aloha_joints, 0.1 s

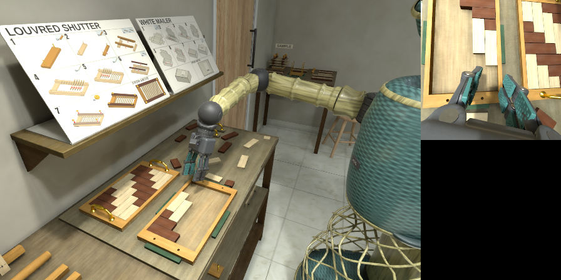R joints 96 31 86 102 88 68 19, 771 58 90, 22 30 -93, 80 -59 0, 45. Torso joints 521. Camera 617 797 634, 11 -87 -47, -99 -13 0
[1.675, 0.534, 1.509, 1.786, 1.533, 1.183, 0.340, 0.40, 0.521]

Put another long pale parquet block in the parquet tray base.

[1.705, 0.581, 1.483, 1.809, 1.563, 1.278, 0.428, 0.40, 0.522]
